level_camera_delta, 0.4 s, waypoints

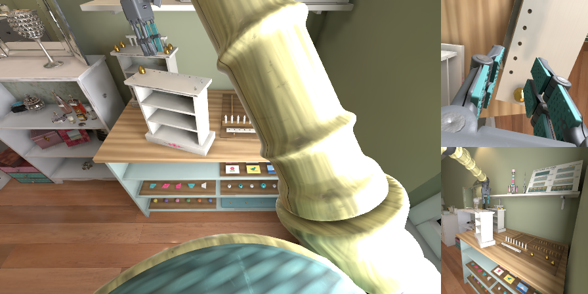R -249 225 712, 18 98 -12, -31 -6 -95, 37. Base. Camera 615, 0 73 69, 100 0 0

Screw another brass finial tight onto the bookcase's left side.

R610461524469458474500 B500500500
